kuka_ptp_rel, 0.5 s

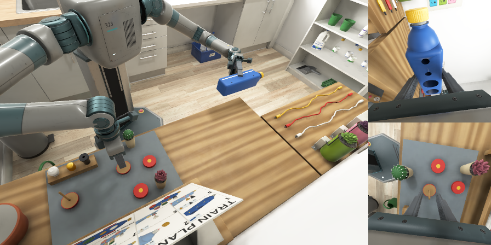R joints 99 68 -104 122 -91 83 -12, 487 -373 869, 0 0 -100, 91 -41 0, 45. L joints 16 56 -19 100 -38 40 -172, 632 286 929, 52 -85 0, 0 1 100, 69. Torso joints 634. Base. Camera 844 -518 1506, -34 54 -77, 79 60 7

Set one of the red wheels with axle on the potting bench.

R: PTP_REL {A1 -0.08, A2 0.02, A3 0.00, A4 -0.12, A5 0.01, A6 -0.01, A7 -0.15}
R: GRIP(4.6)
L: GRIP(59.6)
